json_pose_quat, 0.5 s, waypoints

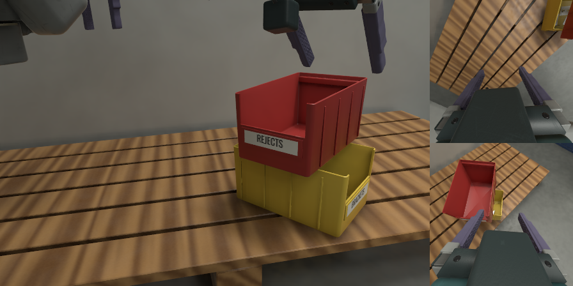R 357 -325 441, 68 -5 -73, -10 -99 -3, 80. L 356 149 497, 0 0 -100, 0 -100 0, 80. Camera -76 -444 501, 74 56 -37, 58 -81 -5
{"right": {"position": [0.357, -0.325, 0.441], "rotation": [0.006, 0.929, -0.052, 0.367], "gripper": 0.080}, "left": {"position": [0.356, 0.149, 0.497], "rotation": [0.000, 1.000, 0.000, 0.000], "gripper": 0.080}}

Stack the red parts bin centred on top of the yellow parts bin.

{"done": true}
